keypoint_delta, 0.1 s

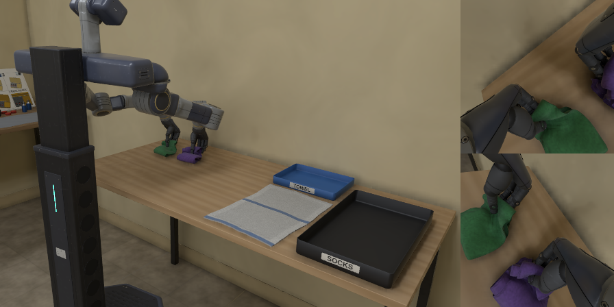R -162 635 1903, -18 92 -35, 18 38 91, 7, tips 14 26 125, 22 47 125, 3 49 126, -13 48 122, -28 49 109. L -287 635 2009, -16 92 -35, -62 -37 -69, 8, tips 15 -27 125, 21 -51 125, 4 -50 126, -13 -48 122, -27 -49 109. Base. Camera 661, 1 32 95, 100 -3 0

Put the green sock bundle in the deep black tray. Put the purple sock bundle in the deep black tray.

R497471486503510521501503510t502526493i498491496m501493497r500500500 L491473489513509517504500506t502476493i499510496m501506496r500501500l500500500 B500500500
